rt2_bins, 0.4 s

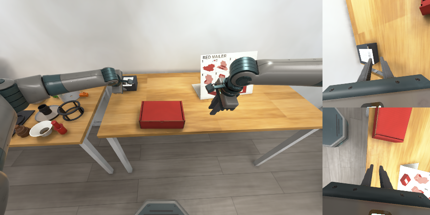R 548 -254 163, 27 0 -96, 96 1 27, 22. L 815 252 106, 68 3 -73, -73 -4 -68, 30. Base. Head 0 46. Camera 136 0 612, 69 0 -72, 0 -100 0

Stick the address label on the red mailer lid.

0 128 128 128 128 128 128 210 146 129 118 129 128 129 194 128 128 128 128 128
